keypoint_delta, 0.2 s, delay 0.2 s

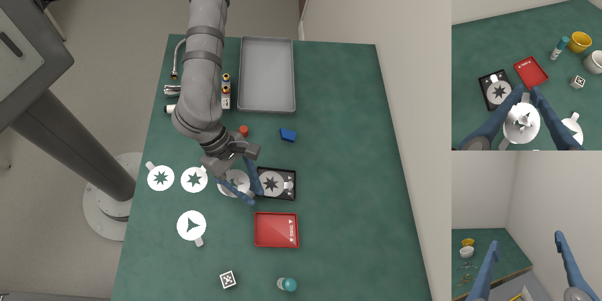R -491 276 -220, 77 7 -64, -56 -41 -72, 124. L 66 629 177, 48 76 -43, -67 1 -74, 16. Camera 716, 0 91 42, 100 0 0

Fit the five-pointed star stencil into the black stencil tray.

L565515507547498549519498553
